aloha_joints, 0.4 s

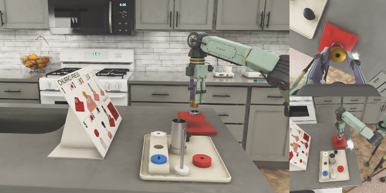R joints -67 118 72 96 60 103 104, 675 95 140, 0 0 -100, 64 -77 0, 48. Torso joints 605. Base. Camera 643 1209 400, 22 -95 -23, -97 -23 1
[-1.176, 2.059, 1.256, 1.668, 1.040, 1.800, 1.811, 0.40, 0.605, 0.000, 0.000, 0.000]

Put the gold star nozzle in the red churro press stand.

[-1.182, 2.049, 1.261, 1.684, 1.048, 1.789, 1.808, 0.36, 0.605, 0.000, 0.000, 0.000]
